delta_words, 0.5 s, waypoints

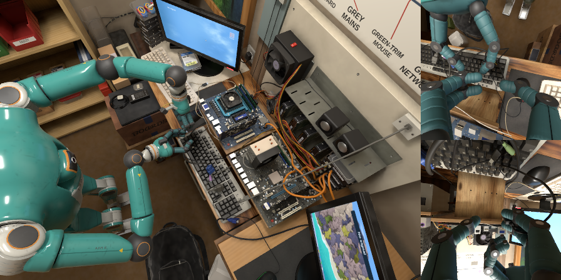R -89 858 400, 75 38 55, -63 13 76, 36, tips 0 -27 146, 12 26 146, -12 26 146. L -100 828 452, 2 97 -25, -55 22 80, 26, tips 0 22 130, 12 -21 131, -12 -21 131. Base. Camera 1776, 2 91 42, 100 -2 0

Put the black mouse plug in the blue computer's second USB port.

R right 0 tipaway 0 open 1t500500500i500501501m500500500 L right 18 down 18 near 4 tipnear 1 ccw 3 tipleft 2 close 1t500500500i500500500m500500500 B500500500
